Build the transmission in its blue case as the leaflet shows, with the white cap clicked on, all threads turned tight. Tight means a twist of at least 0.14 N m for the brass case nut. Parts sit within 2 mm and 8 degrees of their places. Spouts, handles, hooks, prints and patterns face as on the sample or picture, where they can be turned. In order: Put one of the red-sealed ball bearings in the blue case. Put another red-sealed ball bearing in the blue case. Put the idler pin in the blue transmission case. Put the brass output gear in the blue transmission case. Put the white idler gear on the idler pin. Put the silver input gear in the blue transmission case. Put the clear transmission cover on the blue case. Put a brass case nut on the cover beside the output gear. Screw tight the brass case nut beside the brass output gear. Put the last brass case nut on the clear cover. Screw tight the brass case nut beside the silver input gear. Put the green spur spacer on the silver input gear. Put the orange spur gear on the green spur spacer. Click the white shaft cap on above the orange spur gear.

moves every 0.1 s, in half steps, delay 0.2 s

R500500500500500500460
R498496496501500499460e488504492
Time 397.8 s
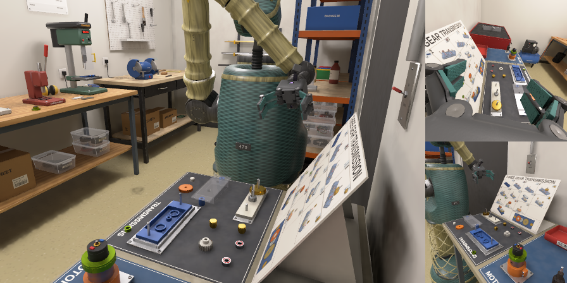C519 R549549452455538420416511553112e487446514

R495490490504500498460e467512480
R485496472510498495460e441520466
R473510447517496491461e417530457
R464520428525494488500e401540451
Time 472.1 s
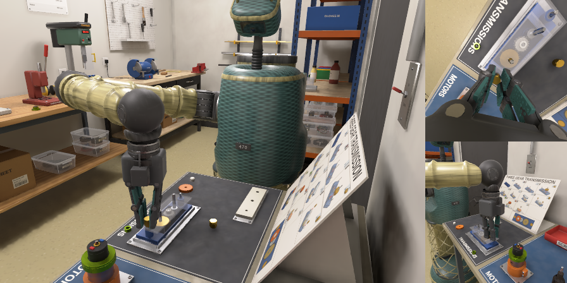C519 R467592390499600500599501489014e393537485

R501502499500602497500
R503502500499604499500
R501502499499604499500
R501502499499602499500
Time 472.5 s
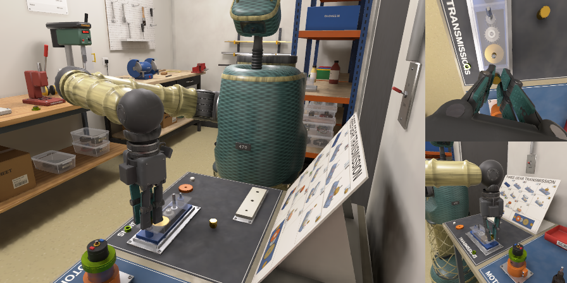C519 R467592390500600500563500422014e394533485

R501502499499602499500e504484501
R501502499499604499500
R501502499499604499500
R501502499499602499500
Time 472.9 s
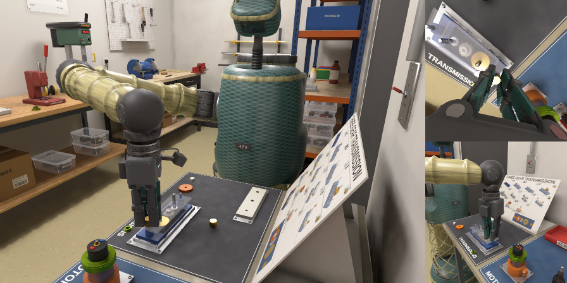C519 R467592390500600500489500401014e395529486

R501502499499602499500
R501502499499604499500e507482501
R501502499499604499500
R501502499499602499500
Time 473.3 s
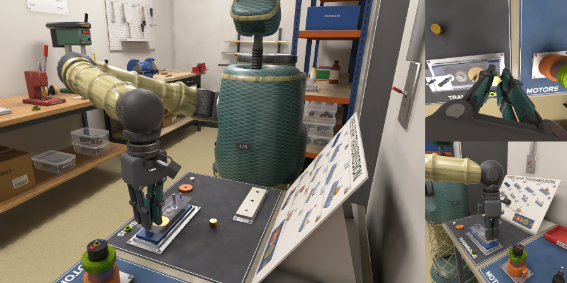C519 R467592390500600500422500438014e397523487

R501502499499602499500
R501502499499602499500
R501502499499602499500
R501502499499604499500e510478504
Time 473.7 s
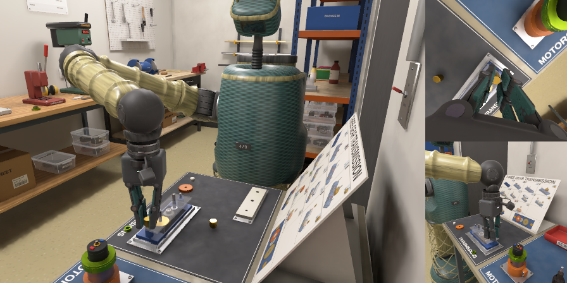C519 R467592390499600500401499512014e399518488

R501502499499604499500
R501502499499602499500
R501502499499602499500
R503502500497602500500
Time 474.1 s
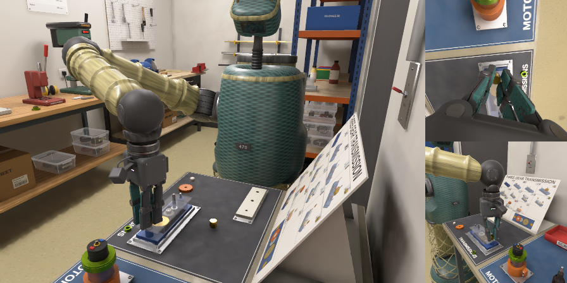C519 R467592390499600501438499578014e402512488

R503502500497590500500
R501502499499572499500
R501502499499546499500
R501502499499524499510
